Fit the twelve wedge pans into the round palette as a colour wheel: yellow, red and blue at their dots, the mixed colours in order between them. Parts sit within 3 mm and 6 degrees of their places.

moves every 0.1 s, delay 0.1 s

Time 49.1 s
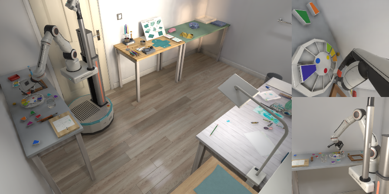C540 R221785609463583542423498436014t521543676i522591677m509564589r485561579l469560572e285662683

R500499501
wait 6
R499499502
hold
Rt500511497
hold
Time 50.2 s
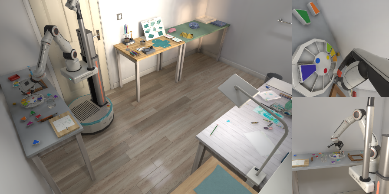C540 R220785609463583542424498436014t521543676i522591677m509564589r485561579l469560572e285662683

hold
R499504501503502501500
R499509501505503503500
R499512501506502503500
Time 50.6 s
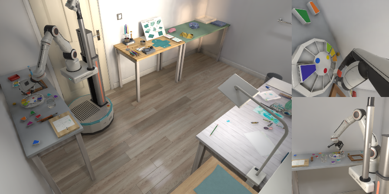C540 R220785609463582543423498436014t521543676i522591677m509564589r485561579l469560572e285662682

R500510501505500504500
R500508501503500503500
R501507501502500502500
R501504500
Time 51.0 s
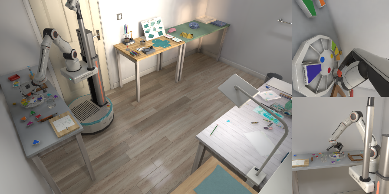C540 R220790609460577550422499438014t521543676i522591677m509564589r485561579l469560572e285666675

R502502499
R501499499498500498500
R501499500496500497500
R499499502494500496500
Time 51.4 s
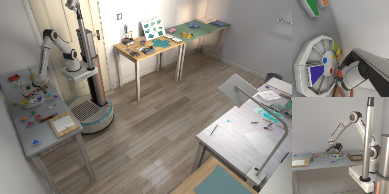C540 R221791608460577550422499438014t521543676i522591677m509564589r485561579l469560572e285667674

R499500503494500495500
hold
R500499502498500499500
hold
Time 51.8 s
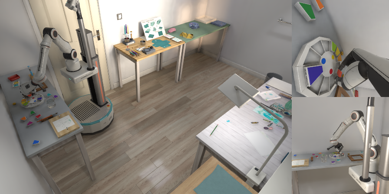C540 R221792609464582544422499438014t521543676i522591677m509564589r485561579l469560572e284665677

hold
Rt500507498i501492498
R500500501t500503499i500497499
Rt500499500i500501500
Rt500499500i500501500
